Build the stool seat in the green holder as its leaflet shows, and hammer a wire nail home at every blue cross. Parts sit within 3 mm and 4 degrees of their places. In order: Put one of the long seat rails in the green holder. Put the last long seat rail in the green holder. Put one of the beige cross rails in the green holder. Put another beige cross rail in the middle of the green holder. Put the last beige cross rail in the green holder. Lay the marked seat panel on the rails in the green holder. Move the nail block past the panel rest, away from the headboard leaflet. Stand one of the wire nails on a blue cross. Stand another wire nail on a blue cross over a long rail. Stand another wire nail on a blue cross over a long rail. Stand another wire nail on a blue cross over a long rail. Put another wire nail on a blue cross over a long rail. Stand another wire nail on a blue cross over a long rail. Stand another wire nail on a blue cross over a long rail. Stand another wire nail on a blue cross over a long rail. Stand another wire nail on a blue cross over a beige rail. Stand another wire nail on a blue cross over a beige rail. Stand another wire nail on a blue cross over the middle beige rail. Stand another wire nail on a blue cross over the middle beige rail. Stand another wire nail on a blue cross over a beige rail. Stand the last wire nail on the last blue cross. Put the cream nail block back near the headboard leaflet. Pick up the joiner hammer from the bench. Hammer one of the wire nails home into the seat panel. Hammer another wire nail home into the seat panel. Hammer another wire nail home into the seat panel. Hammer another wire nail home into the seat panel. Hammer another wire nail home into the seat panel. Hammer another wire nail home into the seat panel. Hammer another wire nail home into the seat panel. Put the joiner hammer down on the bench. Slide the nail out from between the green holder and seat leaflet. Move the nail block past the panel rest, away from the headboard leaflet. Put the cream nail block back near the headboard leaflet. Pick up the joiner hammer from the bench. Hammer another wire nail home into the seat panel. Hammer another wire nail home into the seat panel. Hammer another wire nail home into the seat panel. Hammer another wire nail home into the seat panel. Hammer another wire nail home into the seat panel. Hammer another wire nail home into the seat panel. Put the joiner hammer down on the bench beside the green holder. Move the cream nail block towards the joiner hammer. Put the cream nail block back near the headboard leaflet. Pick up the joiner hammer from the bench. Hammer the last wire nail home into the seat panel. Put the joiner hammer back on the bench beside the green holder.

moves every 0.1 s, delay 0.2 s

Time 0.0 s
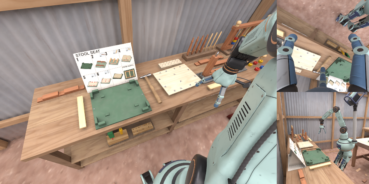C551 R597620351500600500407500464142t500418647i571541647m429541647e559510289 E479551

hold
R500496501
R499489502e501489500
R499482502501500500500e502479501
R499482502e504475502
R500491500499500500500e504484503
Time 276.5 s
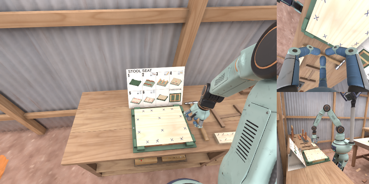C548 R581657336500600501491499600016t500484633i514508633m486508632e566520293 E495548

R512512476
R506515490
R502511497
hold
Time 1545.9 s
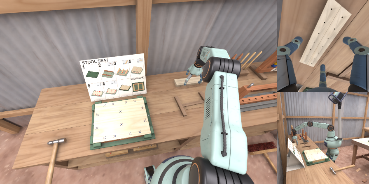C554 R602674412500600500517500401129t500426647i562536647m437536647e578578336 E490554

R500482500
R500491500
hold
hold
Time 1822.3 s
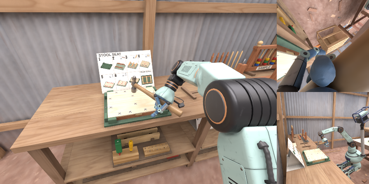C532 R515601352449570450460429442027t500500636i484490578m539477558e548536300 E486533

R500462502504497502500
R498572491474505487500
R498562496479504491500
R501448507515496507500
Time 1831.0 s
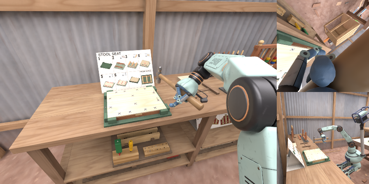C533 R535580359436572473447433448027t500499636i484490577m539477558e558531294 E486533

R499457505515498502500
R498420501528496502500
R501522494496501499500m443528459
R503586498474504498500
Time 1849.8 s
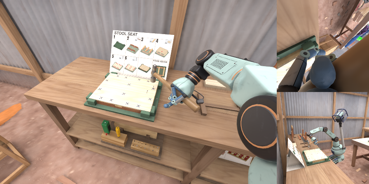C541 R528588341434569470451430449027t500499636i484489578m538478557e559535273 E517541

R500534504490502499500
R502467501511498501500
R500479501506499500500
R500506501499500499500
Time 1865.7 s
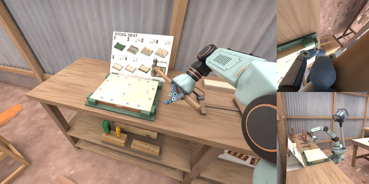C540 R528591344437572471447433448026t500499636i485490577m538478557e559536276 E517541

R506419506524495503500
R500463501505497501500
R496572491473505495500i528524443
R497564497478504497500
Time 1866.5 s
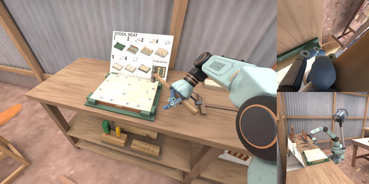C541 R528593343436571471447432450026t500499636i485489577m538478557e559539278 E517541

R500497503500499500500
R505419504523494502500
R499481500499499500500i528524443
R496583491469506495500
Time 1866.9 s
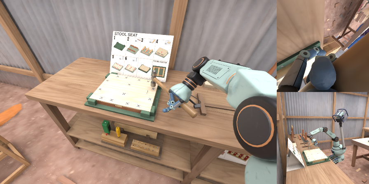C541 R528598342436571469446431452026t500499636i485489578m538478557e559540279 E517541

R498544499484503498500
R505429507523495503500
R501445501511495501500
R497551493479503496500
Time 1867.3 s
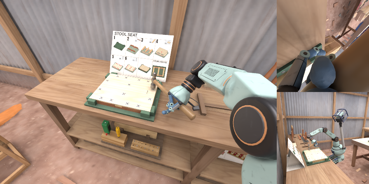C541 R528603342436569466445429457026t500499636i485489578m538478557e559542280 E517541

R496576495473505497500
R502472504508498502500
R505424503520495502500i529523443m443527459
R499503498495500499500
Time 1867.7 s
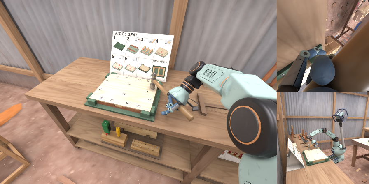C541 R527607341436568464444427460026t500499636i485489578m538478557e559544281 E517541

R496585492470506495500
R499522501491501499500
R506419506525494503500
R500462501506497500500
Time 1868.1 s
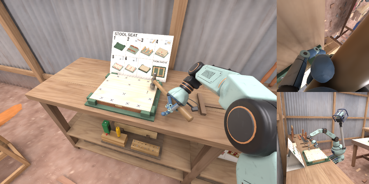C541 R527610341436567462444426463026t500499636i485490577m539477560e559545282 E517541

R496572491473506495500
R496564497478504498500
R503448506516496503500
R503431502516495501500
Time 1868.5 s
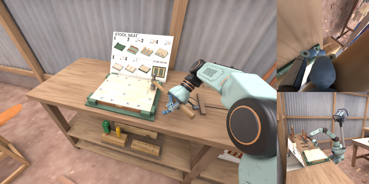C541 R527610341436566461444425464026t500499636i485490577m539477561e559543281 E517541

R498525495487502497500
R496583494471505496500
R500499503500499501500
R506419504523494502500
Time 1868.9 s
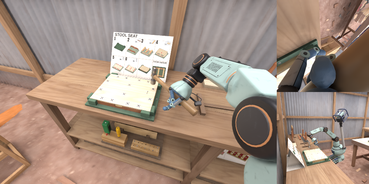C540 R527607341437567461443426464026t500499636i485490577m538478558e559540279 E517541

R500481500500499500500
R496583492470506495500i529523443
R497545499484503498500
R504428506523495503500
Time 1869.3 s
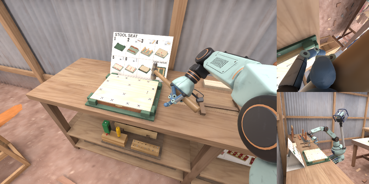C540 R528602342437569465444428458026t500500636i485490578m538478557e559538278 E517541

R501445501511495501500
R498549493478503496500
R496577495471505496500
R501474505507498502500
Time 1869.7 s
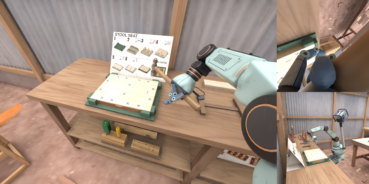C540 R528596343437571468446431453026t500500636i485490578m538478557e559536277 E517541

R504424503519494502500
R499501498494500499500m444527461
R496590492469507495500
R498544500485503498500
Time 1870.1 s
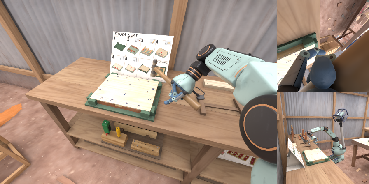C540 R528592343437571470447432450026t500499636i485490578m538478557e559537277 E517541

R504459505511498501500
R501457505505497501500i528523443
R502482502
R501502500497500499500
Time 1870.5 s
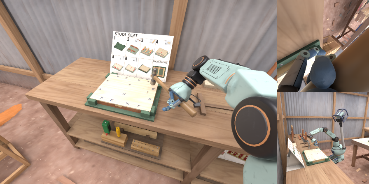C541 R528600343436570467446429455026t500499636i485490577m538478558e559541279 E517541

R500505500497500500500
hold
hold
R500498500503500500500
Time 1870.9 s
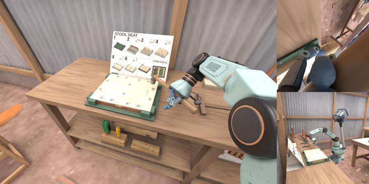C541 R528600343437568462445427459026t500499636i485490578m538478557e559543281 E517541

hold
hold
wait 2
R502467501513498502500
R503450500517496503500
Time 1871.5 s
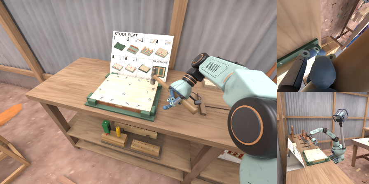C541 R528600343437568462445427459026t500499636i485490578m538478557e559543281 E517541

R499518494495501499500
R494601491469508495500
R497548498486503498500
R506430505523495503500
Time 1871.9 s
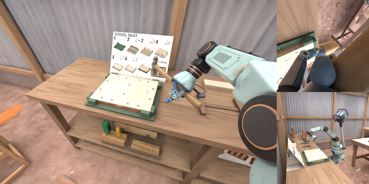C540 R528595343437570466446429454026t500499636i485490578m538478558e559540280 E517541

R501448502510496501500
R497551493479504496500
R495577495473505496500
R501474505507497502500
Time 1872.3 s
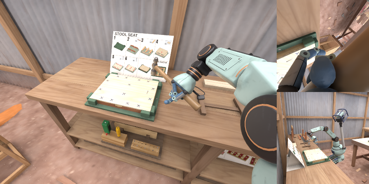C540 R528593343436571470447431450026t500499636i485490578m538478557e559537277 E517541

R505425503518494501500
R499502497493501498500
R495585491469507495500
R499523501491501500500
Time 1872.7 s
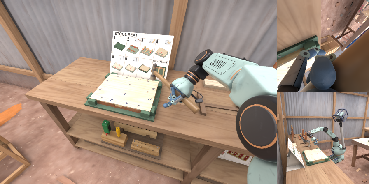C541 R528593343436571469447431450026t500499636i485490578m538478557e559537277 E517541

R507421506523494503500
R500463501504497500500
R496571491472505495500
R496562497477504497500
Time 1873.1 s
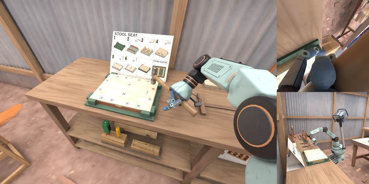C541 R528601342436569466446428456026t500499636i485489578m538478557e559538276 E517541

R503448506516496503500
R503433502514495501500
R498524495487502497500
R495583493471506496500
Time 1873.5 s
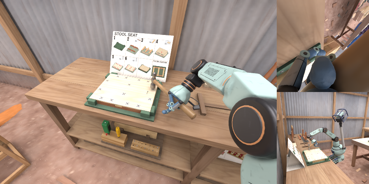C541 R528600342436569466446428456026t500499636i485489578m538478557e559540278 E517541

R500498503500499501500
R506420504522494502500
R500483499498499499500
R496582491469506495500
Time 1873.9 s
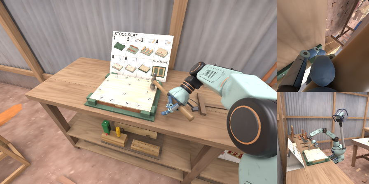C541 R528605342436568465445427458026t500499636i485489578m538478557e559541279 E517541

R497544499484503499500
R505430506521495503500
R501446501510495501500
R497549493479503496500
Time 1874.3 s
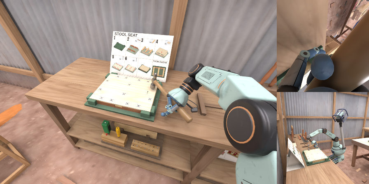C541 R528608341436567463444426462026t500499636i485490578m538478558e559543280 E517541

R496576495473505496500
R501475505507498502500
R504425503519494502500
R499501497494500498500i528523443
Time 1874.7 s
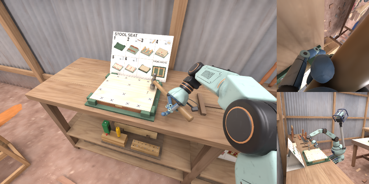C541 R527609341436566461445425464026t500499636i485490577m539477560e559545282 E517541

R496586491469507495500
R499522501491502499500
R506420506523494502500
R500463501504497501500
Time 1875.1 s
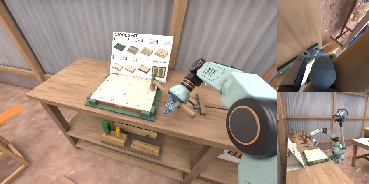C541 R527610341436565459444424466026t500499636i485490577m539477561e559546283 E517541

R496572491472505496500
R497563497478504497500
R503448506516496502500
R503433502514495501500
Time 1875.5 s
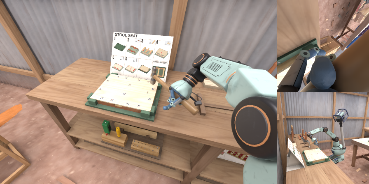C540 R527607341437566459444425465026t500499636i485490577m538478558e559545283 E517541

R498526495486502498500
R496583494471506496500
R500499503499500501500
R506421504522494502500
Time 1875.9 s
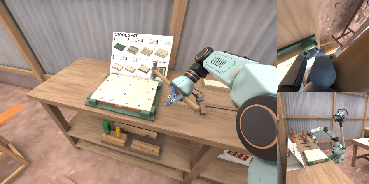C540 R528601342437569463445427459026t500499636i485490578m538478557e559542281 E517541

R500482500499499499500
R495583491469507495500
R497545498484503498500
R505429506521495503500
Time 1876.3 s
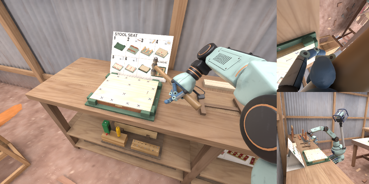C540 R528595343437570467446430453026t500500636i485490578m538478557e559539279 E517541

R501446501509495501500i528523443
R497552493479504496500
R496576495474505496500
R502472504508497502500
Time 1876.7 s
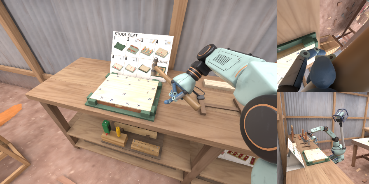C540 R528593343437571469447431451026t500500636i485490578m538478557e559538278 E517541

R505425503518494502500
R499503498493501499500
R495588492469507495500
R497543500485503498500
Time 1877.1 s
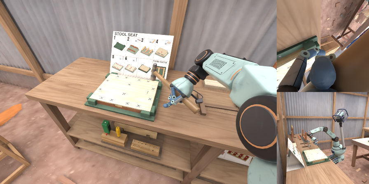C541 R528593343436571469447431450026t500499636i485490578m538478557e559538277 E517541

R504460505510497501500
R502458505504496501500
R502482502500499500500
R500502500497501500500
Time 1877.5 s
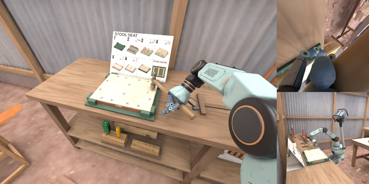C541 R528604343436568465446427458026t500499636i485490578m538478557e559542280 E517541

R500504500498500500500
R500502500499500500500
hold
Ri528523443
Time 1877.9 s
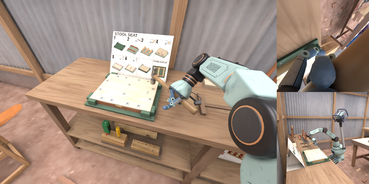C541 R528601343436567462446426460026t500499636i485490578m538478557e559543281 E517541

R500498500503500500500
hold
hold
R501499500
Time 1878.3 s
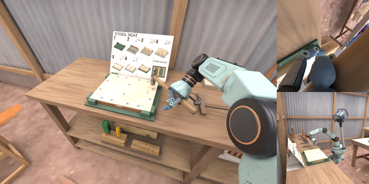C541 R528601343437567461445426461026t500499636i485490578m538478557e559544282 E517541

R501499500503500500500
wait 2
R502464502512498501500
R502446502517497501500
R498516495495502498500
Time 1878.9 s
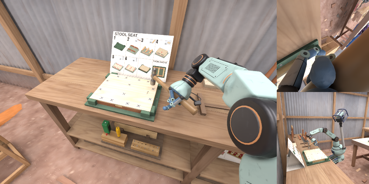C541 R528601343437567462445426461026t500499636i485490578m538478557e559543281 E517541

R493600491469508495500
R497548499486503499500
R506430506523495503500
R501448501510495501500
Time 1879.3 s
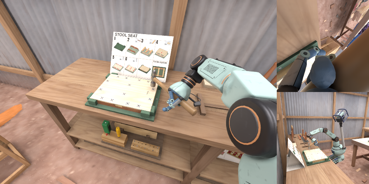C541 R527608342437565457443424469026t500499636i485490577m538477561e559547284 E517541

R496551493479504496500
R495577496473506496500
R502474504508497502500
R505426502518494501500m443527458
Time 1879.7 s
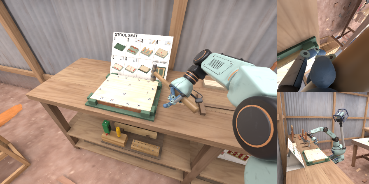C540 R527604342437567461443426464026t500499636i485490578m538478558e559544283 E517541

R499501498493501498500
R495586492469507496500
R499523501491501500500
R507420505523494502500
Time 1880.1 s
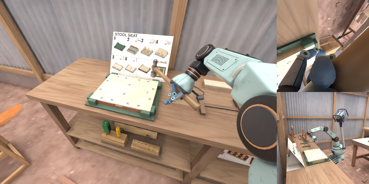C540 R528598343437570465444429458026t500499636i485490578m538478557e559541281 E517541

R500463501504497500500
R495571492472505495500
R496563497477504497500
R503448506516496503500
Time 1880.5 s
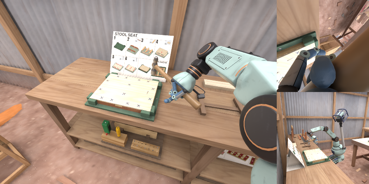C540 R528593344437571468445431453026t500500636i485490578m538478557e559538279 E517541

R503433501514495502500
R498524495487502498500
R496583494471506496500
R500499503499499500500
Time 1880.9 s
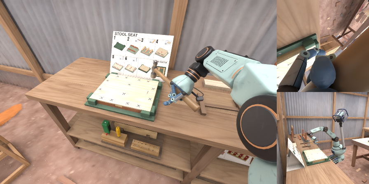C541 R528594343436570468446430453026t500499636i485490577m538478558e559538277 E517541

R506421503521494501500
R500482499499499499500
R496581492470506495500
R497545499484503499500
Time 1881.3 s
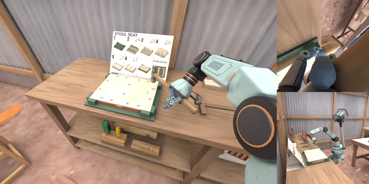C541 R528593343437571469446430452026t500499636i485490578m538478557e559538277 E517541

R505429506521495503500
R501447501509495501500
R497551493479504496500
R496575496473506496500m444527460
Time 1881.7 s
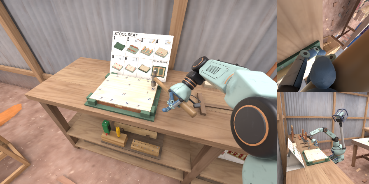C541 R528597343436570467446429455026t500499636i485490578m538478557e559539277 E517541

R502474504507497502500
R505426502518494502500
R499501497494501499500
R495585492470507495500
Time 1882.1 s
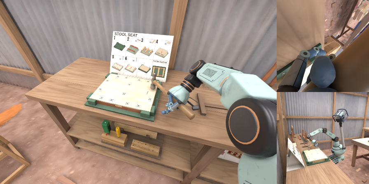C541 R528602342437568464445427459026t500499636i485490578m538478557e559542280 E517541

R498522501492501499500
R507420505523494502500
R501463501504497500500
R496571492473505496500
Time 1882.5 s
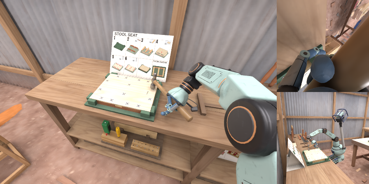C541 R527606342436568464444427462026t500499636i485490578m538478557e559542280 E517541

R496563497478504497500
R503447506516496502500
R503433502514494502500
R498526495486502498500
